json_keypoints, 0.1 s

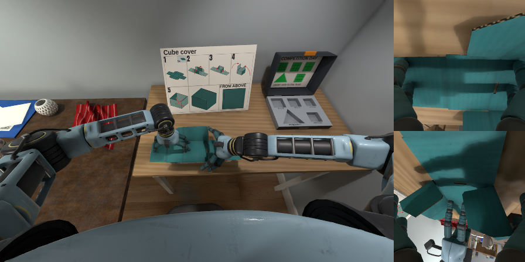R 373 -70 46, 35 55 -76, -94 24 -26, 112, tips 19 -84 120, 19 83 120, -19 84 120, -19 -84 120. L 411 90 8, 1 1 -100, -2 -100 -1, 112, tips 19 77 124, 19 -75 126, -19 -75 126, -19 78 124. Base. Head -4 58. Camera 120 -5 597, 53 -4 -85, -7 -100 0
{"right": {"points": [330.7, -136.0, 137.7, 434.3, -85.8, 63.7, 311.0, -54.9, 29.3], "thumb": [18.8, -84.2, 120.1], "index": [18.6, 83.5, 120.4], "middle": [-18.6, 83.5, 120.1], "ring": [-18.6, -83.5, 120.4]}, "left": {"points": [410.1, 88.4, 127.8, 409.6, 24.3, 6.9, 412.9, 155.9, 8.8], "thumb": [19.1, 77.2, 124.5], "index": [18.6, -74.7, 125.8], "middle": [-18.6, -75.0, 125.7], "ring": [-18.6, 77.7, 124.2]}, "base": [0.0, 0.0, 0.000], "head": [-0.069, 1.012]}

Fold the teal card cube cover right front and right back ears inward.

{"right": {"points": [380.9, -132.0, 131.5, 467.5, -69.6, 45.8, 338.1, -51.2, 29.7], "thumb": [18.8, -88.6, 116.5], "index": [18.6, 88.9, 116.8], "middle": [-18.6, 91.5, 115.1], "ring": [-18.6, -88.9, 116.9]}, "left": {"points": [409.4, 87.2, 122.3, 408.2, 25.3, 0.2, 411.8, 156.8, 4.5], "thumb": [19.1, 76.1, 124.3], "index": [18.6, -75.4, 124.7], "middle": [-18.6, -76.0, 124.7], "ring": [-18.6, 75.6, 125.0]}, "base": [0.2, -0.1, 0.000], "head": [-0.069, 1.011]}
